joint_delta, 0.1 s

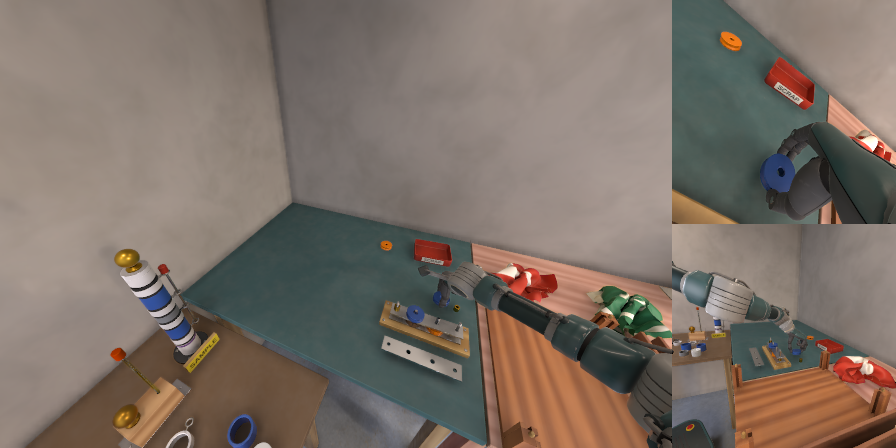R joints 57 59 -75 84 41 -54 65, 613 -367 823, -1 1 -100, 91 -42 -1, 44, tips 15 17 124, 23 76 125, 6 76 125, -10 43 56, -22 41 51. Torso joints 714. Base. Camera 142 -7 1453, 82 -1 -57, -2 -100 0

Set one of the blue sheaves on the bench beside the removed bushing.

R479486497477478526515485t501516497i499492499m500491498r500499500l500500500 B500500500
